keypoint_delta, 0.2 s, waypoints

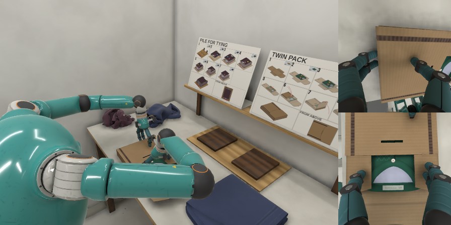R -71 705 830, -24 88 41, 82 -4 57, 126, tips 0 -74 145, 12 73 147, -12 72 147. L -136 716 1011, 11 98 -15, 55 -19 -82, 70, tips 0 44 144, 12 -44 145, -12 -44 145. Base. Camera 757, 0 47 89, 100 1 0

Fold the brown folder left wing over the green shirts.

R505490496504500502496500497t500500500i500500500m500501499 L502504499496502505500498498t500500500i500501500m500501500 B500500500
